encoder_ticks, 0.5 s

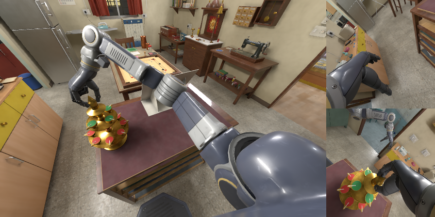R joints -7 96 -55 34 97 -96 -58, 546 96 1143, 0 0 -100, -24 97 1, 28, tips 15 24 125, 23 67 126, 6 68 125, -10 40 66, -21 39 59. L joints 88 60 -52 84 63 -83 -18, 430 557 982, 0 0 -100, -100 -9 0, 96, tips 15 12 123, 21 -106 124, 4 -106 125, -13 -107 122, -28 -104 102. Torso joints 582. Base. Head -25 45. Camera 108 -31 1446, 64 -30 -71, -42 -91 0
1970,3137,1425,2435,3151,954,1387,28,15,24,125,23,67,126,6,68,125,-10,40,66,-21,39,59,3054,2726,1452,3000,2765,1108,1841,96,15,12,123,21,-106,124,4,-106,125,-13,-107,122,-28,-104,102,582,0,0,2048,1765,2559

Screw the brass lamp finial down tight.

2047,3113,1396,2614,3107,1059,1646,10,17,42,121,23,58,123,6,61,123,-10,40,63,-21,39,56,3054,2726,1453,3001,2765,1107,1842,96,15,12,123,21,-106,124,4,-106,125,-13,-107,122,-28,-104,102,582,0,0,2048,1765,2559
